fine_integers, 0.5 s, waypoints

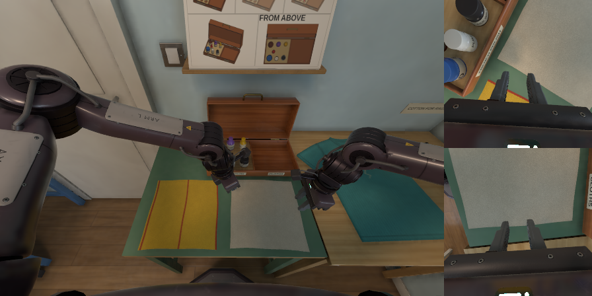R 374 -270 885, 0 14 -99, 100 -5 0, 30. L 451 -35 879, 18 -23 -96, -91 -41 -7, 30. Base. Head 0 48. Camera 134 -2 1432, 67 0 -75, 0 -100 0
37424,-27019,88493,-21986,-20948,-1519,2963,45057,-3490,87923,25276,-16449,4186,2978,0,0,0,-2,8379

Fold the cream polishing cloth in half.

37490,-26961,86122,-22006,-20963,-1541,2963,38524,-6363,86069,20964,-22048,1460,2978,-9,-7,3,1,8375
